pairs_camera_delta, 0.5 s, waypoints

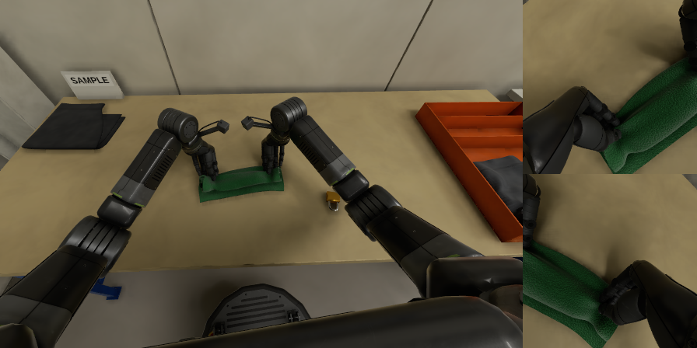R 22 -20 708, -5 90 44, -21 -44 87, 1, tips 16 32 126, 23 46 124, 3 50 125, -12 47 121, -28 49 109. L -156 2 694, 17 87 46, 4 46 -89, 2, tips 17 -33 125, 23 -50 126, 4 -48 124, -13 -47 122, -28 -49 110. Base. Head -8 52. Camera 586, 0 -59 -81

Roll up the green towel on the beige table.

R: position x=+2 y=-7 z=-12 rotation rx=+17.2 ry=-1.6 rz=+1.3 grip=-1 thumb thumb_x=+1 thumb_y=+28 thumb_z=-10 index index_x=-4 index_y=-10 index_z=-5 middle middle_x=+1 middle_y=-6 middle_z=-3 ring ring_x=+0 ring_y=+0 ring_z=+0 little little_x=+1 little_y=+1 little_z=+0 | L: position x=-1 y=-9 z=-14 rotation rx=+17.3 ry=-2.3 rz=+1.7 grip=-2 thumb thumb_x=+1 thumb_y=-27 thumb_z=-10 index index_x=-3 index_y=+13 index_z=-6 middle middle_x=+1 middle_y=+5 middle_z=-2 ring ring_x=+0 ring_y=+0 ring_z=+0 little little_x=+0 little_y=+0 little_z=+0 | base forward=+0 left=+0 turn_left=+0.0
